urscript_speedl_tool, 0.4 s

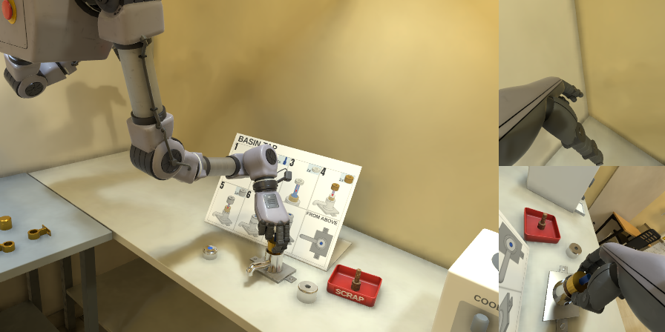R 114 589 993, 0 100 0, 36 1 -93, 31, tips 13 23 124, 23 71 125, 5 68 125, -12 43 56, -28 40 51. L -391 245 1631, 44 87 23, 30 10 -95, 96, tips 15 12 123, 26 -105 124, 5 -106 125, -16 -106 122, -40 -102 103. Base. Camera 671, 3 36 93, 100 -8 0

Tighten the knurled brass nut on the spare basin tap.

speedl(in_tool([0.000, 0.000, -0.001, -0.01, 0.01, 0.58]), a=5) # right
rq_move(165) # right
set_thumb([-0.013, -0.064, 0.018]) # right
set_index([0.004, 0.036, 0.009]) # right
set_middle([0.000, 0.032, 0.008]) # right
set_ring([0.000, 0.000, 0.000]) # right
set_little([0.000, 0.000, 0.000]) # right
speedl(in_tool([0.000, 0.000, 0.000, 0.00, 0.00, 0.00]), a=5) # left
rq_move(0) # left
set_thumb([0.000, 0.000, 0.000]) # left
set_index([0.000, 0.000, 0.000]) # left
set_middle([0.000, 0.000, 0.000]) # left
set_ring([0.000, 0.000, 0.000]) # left
set_little([0.000, 0.000, 0.000]) # left
set_base([0.000, 0.000, 0.000])
